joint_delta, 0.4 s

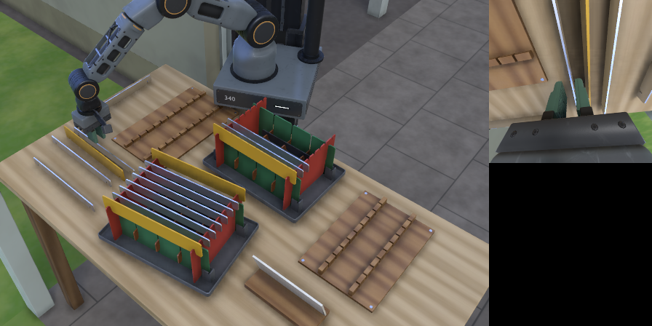R joints 46 52 80 0 48 -110, 438 -393 866, 0 -1 -100, 90 -43 1, 18. Torso joints 523. Base. Camera 1472 341 1952, -68 -18 -71, -26 97 0

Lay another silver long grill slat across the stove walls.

R480530515502455519500 B500500500
